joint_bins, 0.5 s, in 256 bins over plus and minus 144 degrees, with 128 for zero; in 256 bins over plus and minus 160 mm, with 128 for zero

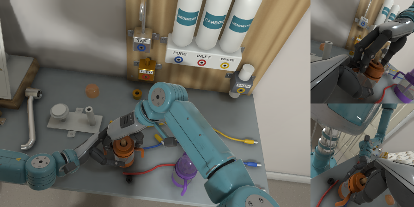R joints 74 25 -80 81 106 -74 -72, 435 -53 101, 0 0 -100, -51 86 0, 63, tips 15 8 124, 21 86 126, 4 85 125. L joints 30 26 -76 104 -35 -44 149, 435 -48 48, 31 -85 -42, -94 -35 0, 51, tips 15 -13 124, 21 -79 125, 4 -79 126. Torso joints 366. Base. Camera 185 -211 731, 54 18 -82, 42 -90 8

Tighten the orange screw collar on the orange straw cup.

133 110 123 107 126 102 83 153 129 131 128 128 126 128 128 125 128 128 128 128 128 128 128 128 97 128 128 128 128 128 128 128 128 128 129 128 128 128
